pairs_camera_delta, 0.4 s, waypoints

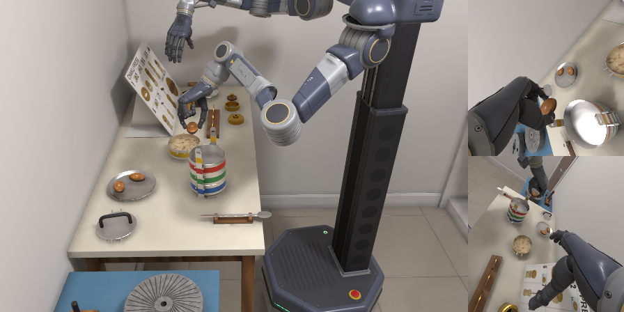R -181 -376 1565, 1 83 55, -28 53 -80, 96, tips 13 -27 114, 21 121 114, 4 122 116, -13 122 113, -28 116 93. L -127 -96 1292, 1 95 31, 100 -1 2, 17, tips 16 -25 124, 15 -70 125, 6 -45 64, -10 -42 58, -21 -41 52. Base. Camera 883, -1 -83 -56

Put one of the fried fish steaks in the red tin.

R: position x=+0 y=+1 z=-1 rotation rx=+0.2 ry=+0.4 rz=+0.3 thumb thumb_x=+1 thumb_y=-1 thumb_z=-1 index index_x=+0 index_y=+0 index_z=+0 middle middle_x=+0 middle_y=+0 middle_z=+0 little little_x=+0 little_y=+1 little_z=-2 | L: position x=+50 y=+52 z=+11 rotation rx=-0.3 ry=+0.4 rz=-0.6 grip=-15 thumb thumb_x=+0 thumb_y=-5 thumb_z=-1 index index_x=+1 index_y=+6 index_z=-1 middle middle_x=+0 middle_y=+0 middle_z=+0 ring ring_x=+1 ring_y=+1 ring_z=+0 little little_x=+1 little_y=+0 little_z=+0 | base forward=+1 left=+0 turn_left=+0.0
